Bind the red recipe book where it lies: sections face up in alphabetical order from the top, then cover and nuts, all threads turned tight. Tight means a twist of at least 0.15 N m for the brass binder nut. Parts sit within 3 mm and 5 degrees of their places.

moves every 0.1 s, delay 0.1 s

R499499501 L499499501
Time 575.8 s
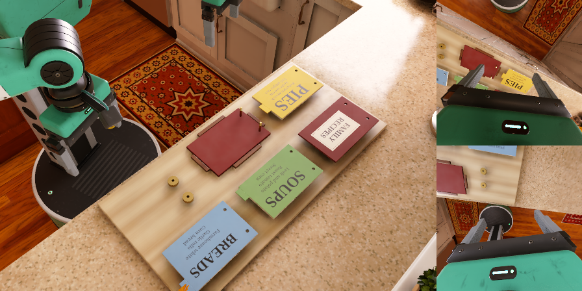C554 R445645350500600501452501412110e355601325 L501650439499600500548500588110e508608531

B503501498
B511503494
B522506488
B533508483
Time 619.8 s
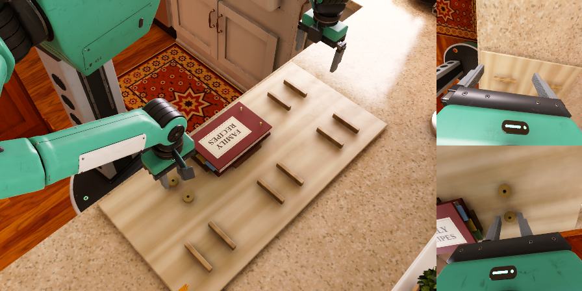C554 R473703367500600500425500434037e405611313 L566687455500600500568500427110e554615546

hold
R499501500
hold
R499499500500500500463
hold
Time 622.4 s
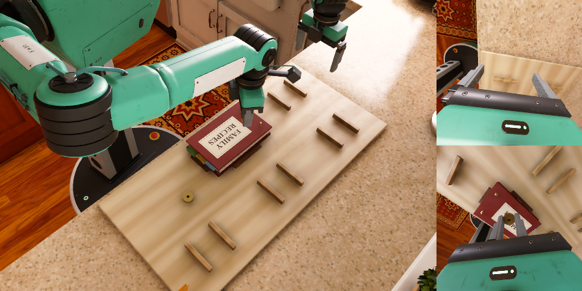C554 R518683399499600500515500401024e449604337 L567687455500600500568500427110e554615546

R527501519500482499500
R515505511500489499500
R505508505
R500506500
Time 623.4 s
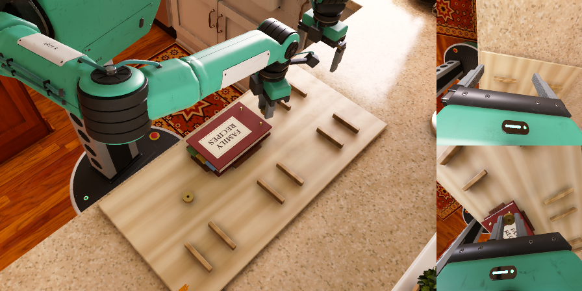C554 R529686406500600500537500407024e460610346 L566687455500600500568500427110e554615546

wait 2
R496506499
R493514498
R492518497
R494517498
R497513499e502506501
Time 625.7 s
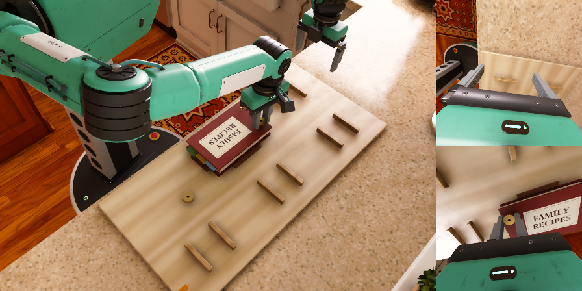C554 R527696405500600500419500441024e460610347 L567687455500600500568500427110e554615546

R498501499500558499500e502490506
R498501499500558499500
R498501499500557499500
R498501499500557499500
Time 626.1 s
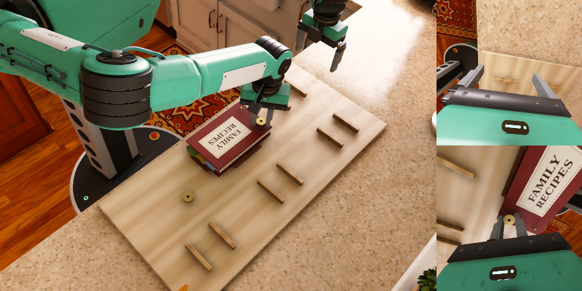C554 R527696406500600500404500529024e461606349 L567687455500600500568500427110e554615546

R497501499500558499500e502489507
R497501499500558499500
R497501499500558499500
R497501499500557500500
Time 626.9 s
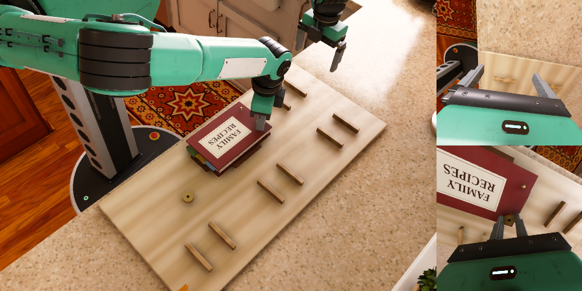C554 R527697405500600501525499597024e462595355 L566687455500600500568500427110e554615546

R497501500500557500500
R497501500500558500500
R497501500500558500500e504485519
R497500500500557500500
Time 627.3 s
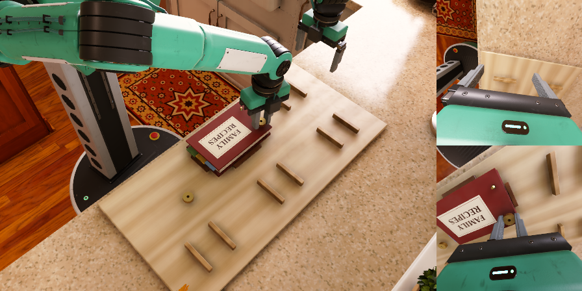C554 R527697405500600500592500539024e462589360 L566687455500600500568500427110e554615546

R497501500500553500510e503495510
R497501500500535500508e502503501
R498500500500514500500
hold
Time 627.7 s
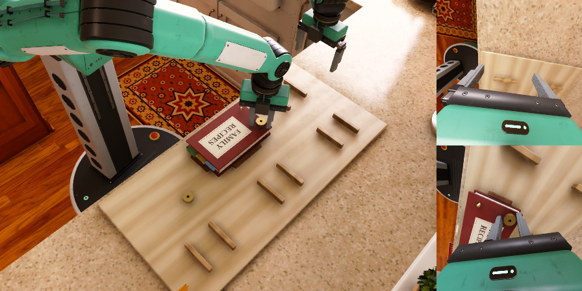C554 R527697405500600500598500479032e463585365 L566687455500600500568500427110e554615546

R499498501500497500500
R498499501500477500500
R498500500500456500500
R498500499500445500500
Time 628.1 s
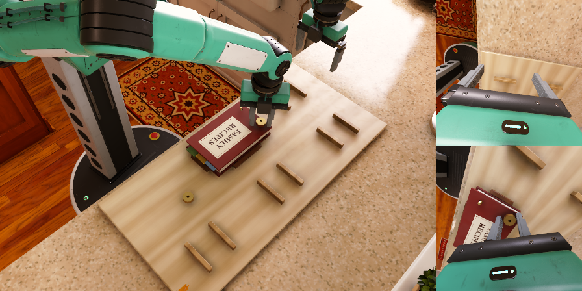C554 R527697406500600500600500500032e463586364 L566687455500600500568500427110e554615546

R499499499500442500500
R499499500500442500500
R499499500500442500500
R498499500500442500500
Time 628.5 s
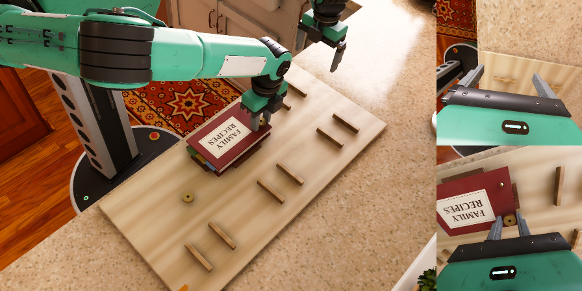C554 R527697405500600500568500573032e462593357 L566687455500600500568500427110e554615546

R498500500500442500500
R498500500500443501500e500515492
R499499500500443501500
R499499500500442500500
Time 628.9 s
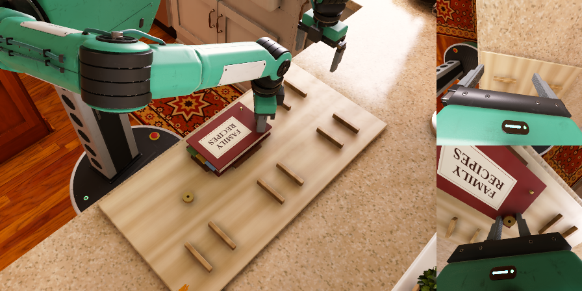C554 R526697405499600500492500600032e461600352 L566687455500600500568500427110e554615546

R499499500500442500500
R498499500500442500500e500512495
R498499499500443500500
R499499500500443500500
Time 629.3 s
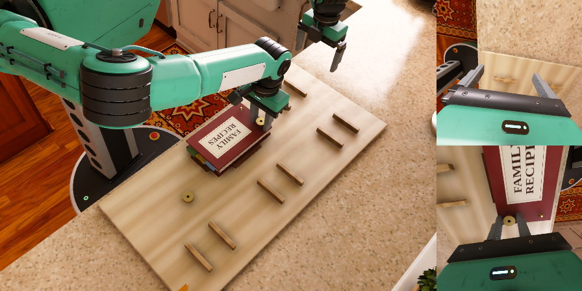C554 R527697405500600500421500561032e461605349 L567687455500600500568500427110e554615546

R499500500500442501500
R499499500500442501500e501510498
R498500500500442501500
R498499500500442500500
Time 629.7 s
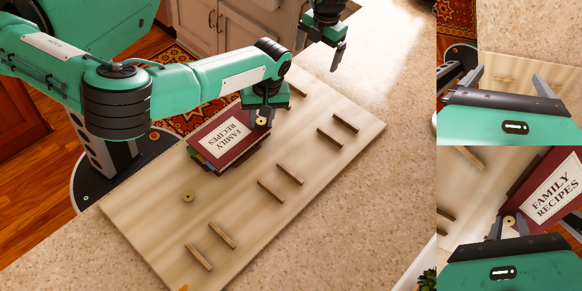C554 R527697405500600500402500483032e460609347 L567687455500600500568500427110e554615546

R498499500500442500500
R499499500500443500500
R499499500499445500500e501506500
R499499500500457500500
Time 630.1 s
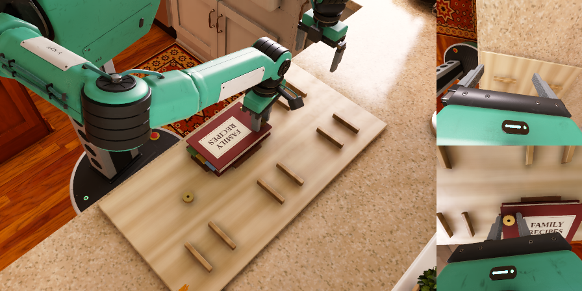C554 R527697405500600500446500416032e460613346 L566687455500600500568500427110e554615546

R499498501500472501500
R499498500500487500500
hold
R498499500500499500500
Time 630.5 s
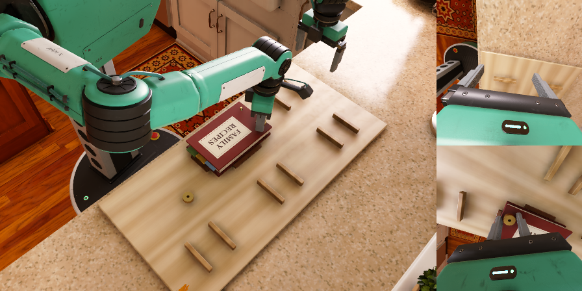C554 R527697405500600500478500402032e460614346 L567687455500600500568500427110e554615546

R498499500500500500468
hold
hold
R499500500
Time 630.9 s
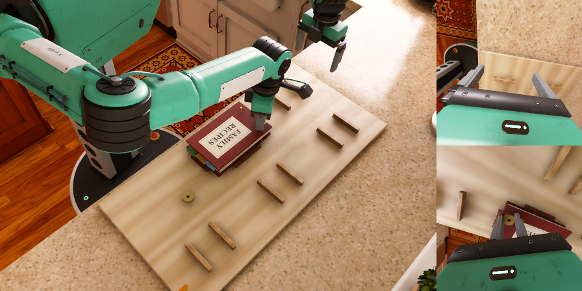C554 R527697405500600500479500402024e460614345 L566687455500600500568500427110e554615546

R499500500500504500500
R499500500500522500500
R499500500500541500500
R499500500500552499500e502493504
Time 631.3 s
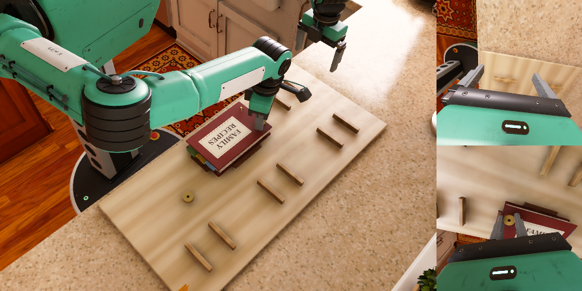C554 R527697405500600500459500409024e460614346 L566687455500600500568500427110e554615546

R499500500500554499500
R499500500500555499500
R499500500500555499500
R499499500500555499500e501491504
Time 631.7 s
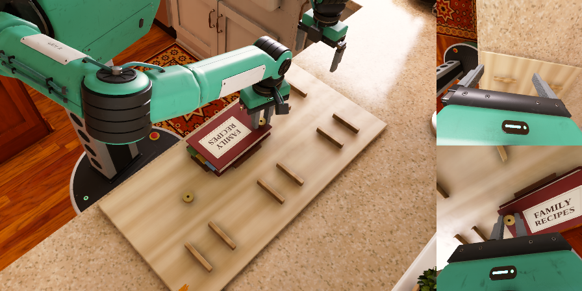C554 R527697405500600500407500464024e460611347 L566687455500600500568500427110e554615546

R499499500500555499500
R499499500500554499500
R498499500500554499500
R498499500500555499500
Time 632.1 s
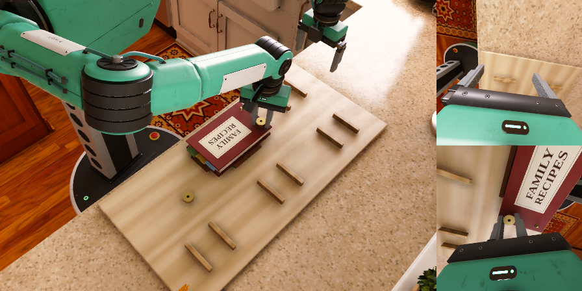C554 R527697405499600500408499540024e461607348 L567687455500600500568500427110e554615546

R498499500500555498500e501488506
R498499500500555499500
R498499500500555499500
R498499500500555499500
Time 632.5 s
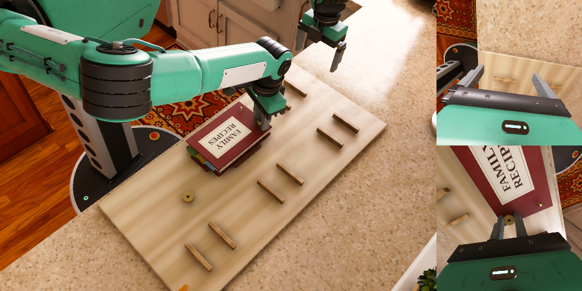C554 R527697405500600500455500589024e461603350 L567687455500600500568500427110e554615546

R498499500500554499500
R498499500500554500500e504487512
R498499500500554500500
R498499500499555500500
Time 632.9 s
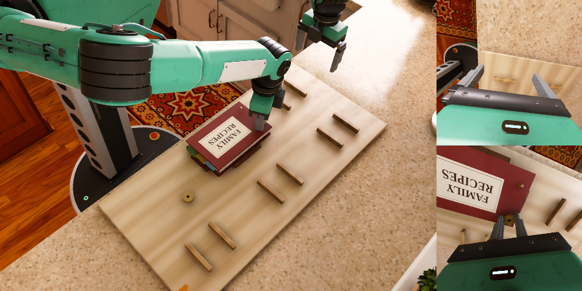C554 R527697405500600501540499592023e461598353 L566687455500600500568500427110e554615546

R498499500499555500500
R498499500500555499500
R498499500500555499500
R498499500500554500500
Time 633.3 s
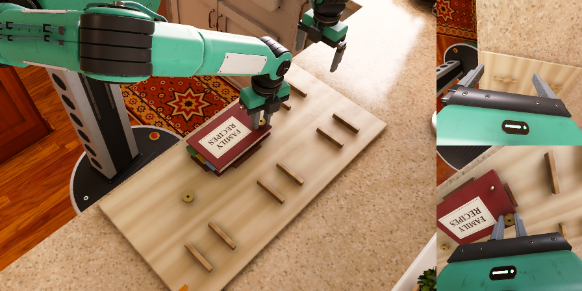C554 R527697405500600500593500536022e462592358 L567687455500600500568500427110e554615546

R498499500500551500500
R498499500500533500500
hold
hold
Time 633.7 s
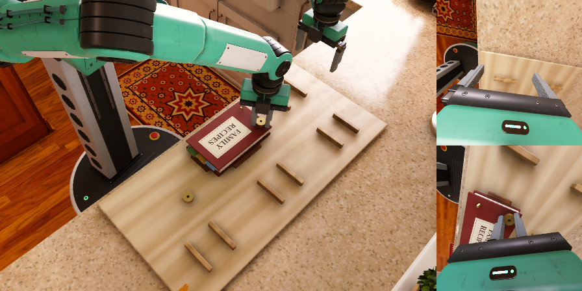C554 R527697405500600500598500479022e463587363 L567687455500600500568500427110e554615546

hold
R498499500500500500510
hold
hold
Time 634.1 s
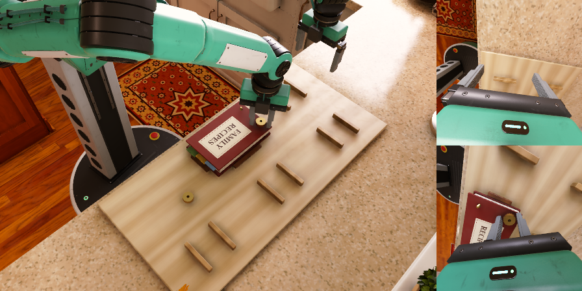C554 R527697405499600500598501479032e463587363 L566687455500600500568500427110e554615546

hold
R499499500500488500500
R499499500500466500500
R499499499500449500500
R499499499500443500500e500516487
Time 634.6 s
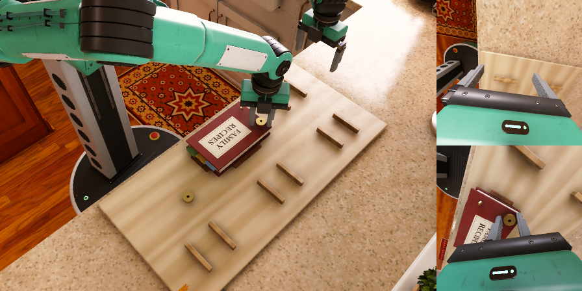C554 R527697406499600500600501500032e463588362 L567687455500600500568500427110e554615546

R499499499500442500500
R498499501500442500500
R498500501500442500500
R499500500500442500500
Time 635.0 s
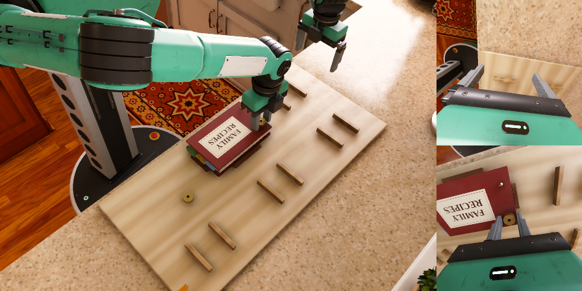C554 R527697405500600500568500573032e462595356 L566687455500600500568500427110e554615546

R499499499500442500500
R499499500500443500500
R498499500500443500500e501514495
R498499500500442501500
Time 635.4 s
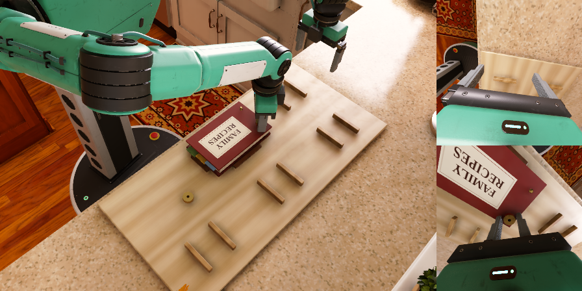C554 R527697405500600500492500600032e461601351 L566687455500600500568500427110e554615546

R498499500500442500500
R499500500500442500500
R499499500500442500500e501511497
R498499500499442501500
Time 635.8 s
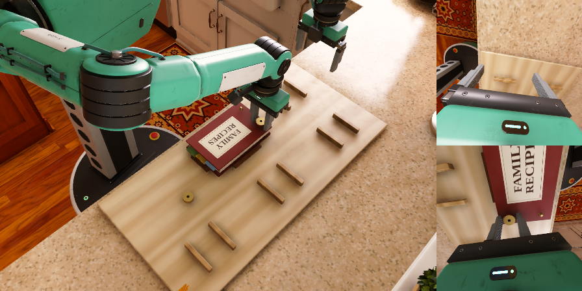C554 R527697405500600500421500561032e461606349 L566687455500600500568500427110e554615546

R498499500500443500500
R498500500500443501500
R499499499500442501500
R499499500500442500500e501507499
